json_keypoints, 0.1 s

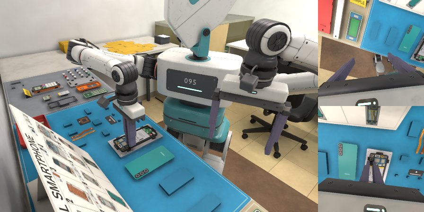R 394 -127 38, 0 0 -100, -45 -89 0, 11. L 393 213 171, 0 0 -100, 0 -100 0, 128. Base. Camera 840 198 514, -77 -37 -52, -44 90 0
{"right": {"points": [394.3, -126.2, 158.0, 401.3, -112.9, 37.9, 387.5, -140.6, 38.0]}, "left": {"points": [393.1, 213.5, 291.2, 393.5, 139.4, 171.3, 393.2, 287.4, 171.2]}, "base": [0.0, 0.0, 0.000]}

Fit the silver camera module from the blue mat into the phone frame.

{"right": {"points": [393.4, -126.0, 153.0, 399.9, -113.6, 32.9, 387.1, -139.3, 33.0]}}
